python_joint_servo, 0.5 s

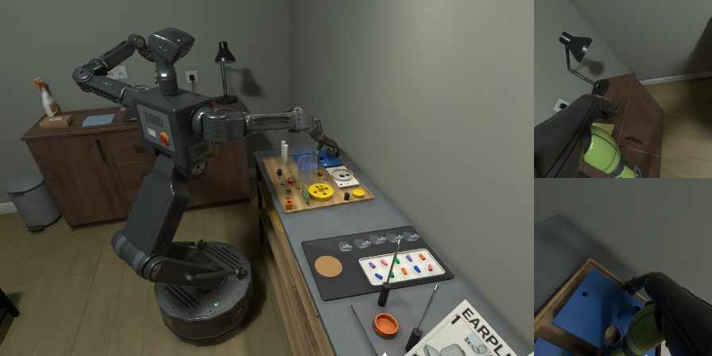R joints 84 31 -116 58 58 -53 87, 659 -320 31, 1 -1 -100, 80 -60 1, 95, tips 15 -8 124, 24 102 126, 7 101 125, -10 40 62, -21 39 57. L joints 62 115 -35 111 109 -75 7, 314 484 384, 0 0 -100, -100 0 0, 96, tips 15 12 123, 21 -106 124, 4 -106 125, -13 -107 122, -28 -104 102. Torso joints 392. Base. Camera -599 -987 815, 63 55 -55, 64 -77 -3
right.servo_j([1.471, 0.537, -2.019, 1.020, 1.019, -0.926, 1.513])
right.gripper.move(0.095)
right.move_thumb(0.015, -0.008, 0.124)
right.move_index(0.024, 0.102, 0.126)
right.move_middle(0.007, 0.101, 0.125)
right.move_ring(-0.010, 0.040, 0.062)
right.move_little(-0.021, 0.039, 0.057)
left.servo_j([1.079, 2.002, -0.603, 1.946, 1.895, -1.316, 0.117])
left.gripper.move(0.096)
left.move_thumb(0.015, 0.012, 0.123)
left.move_index(0.021, -0.106, 0.124)
left.move_middle(0.004, -0.106, 0.125)
left.move_ring(-0.013, -0.107, 0.122)
left.move_little(-0.028, -0.104, 0.102)
torso.move(0.392)
base.move(0.000, 0.000, 0.000)

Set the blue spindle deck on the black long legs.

right.servo_j([1.492, 0.552, -2.012, 1.044, 1.021, -0.945, 1.506])
right.gripper.move(0.080)
right.move_thumb(0.016, 0.016, 0.126)
right.move_index(0.023, 0.092, 0.128)
right.move_middle(0.006, 0.089, 0.125)
right.move_ring(-0.010, 0.040, 0.059)
right.move_little(-0.021, 0.039, 0.053)
left.servo_j([1.080, 2.003, -0.604, 1.946, 1.896, -1.316, 0.116])
